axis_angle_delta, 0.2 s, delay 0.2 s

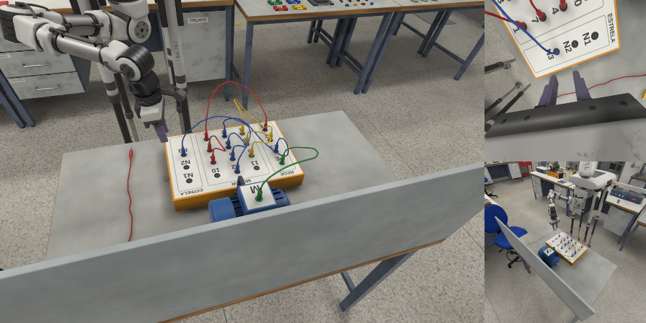R 715 42 173, 3 13 -99, 99 -15 1, 30. Base. Camera 1361 56 746, -63 23 -74, 29 96 5

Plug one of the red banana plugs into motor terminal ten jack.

position: 0.0 0.0 0.0; rotation: -0.04 -0.53 -0.85 0.2
base: 1.3 0.0 0.0
